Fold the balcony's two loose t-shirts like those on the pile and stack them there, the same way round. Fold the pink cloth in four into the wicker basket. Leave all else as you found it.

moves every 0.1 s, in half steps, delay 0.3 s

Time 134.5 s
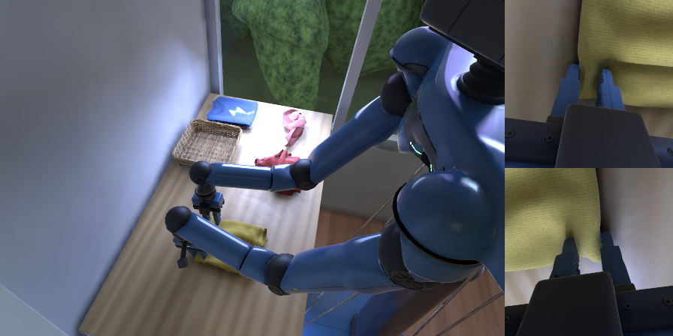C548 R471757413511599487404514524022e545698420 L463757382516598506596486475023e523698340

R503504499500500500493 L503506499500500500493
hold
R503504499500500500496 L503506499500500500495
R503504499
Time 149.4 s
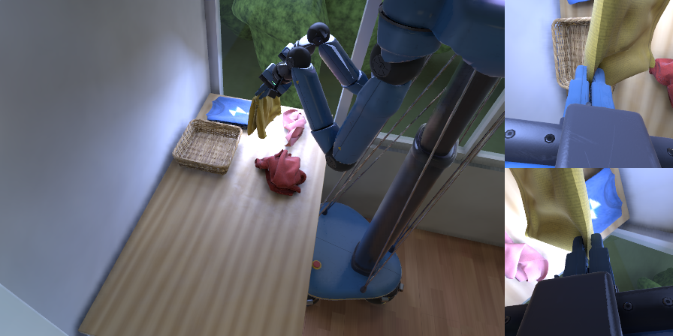C548 R525683529445582517427443538007e617687516 L510683500454582535573557462007e573687431

hold
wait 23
R493500515502498501500 L494500513
R483498532501496503500 L487500529501498503500
R472498549500496504500 L478498547501494506500
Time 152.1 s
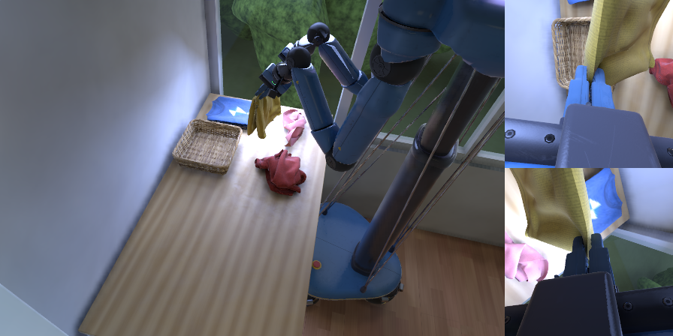C548 R525683529445582517427443538007e617687516 L510683500454582535573557462007e573687431

R465500561502494504500 L471498559503494507500
R459500564504494505500 L466500559504494505500
R457500563503494507500 L464500558502494504500
R457500558503492507500 L462500554501494506500
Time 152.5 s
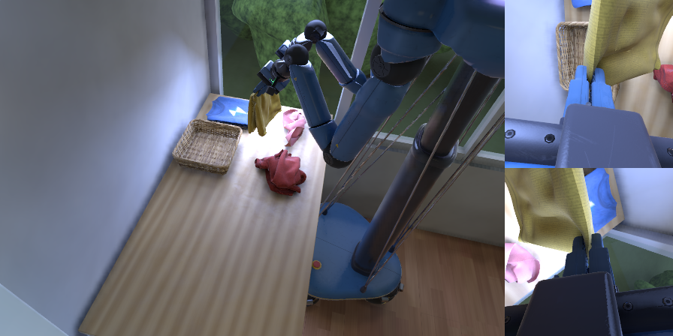C548 R520683536443580516427441535007e614687518 L506683507451580534573559465007e569686437

R457500555503492507500 L461500551503494507500
R453500553501494506500 L461500549503494507500
R450500551501494506500 L461500549503494507500
R449500549503494507500 L457500547503492507500
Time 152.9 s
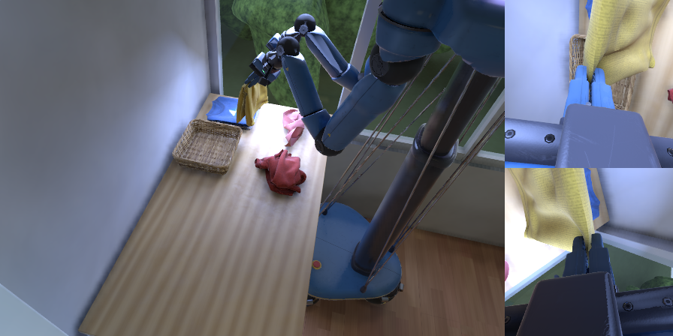C548 R512683549439578514428438531007e609685522 L499683519448579533573561469007e565683445

R448502546504494505500 L454500544503492507500
R448502543504494505500 L452502541503494507500
R446502542501494506500 L451504538504494505500
R443506540501494506500 L451506538502494504500
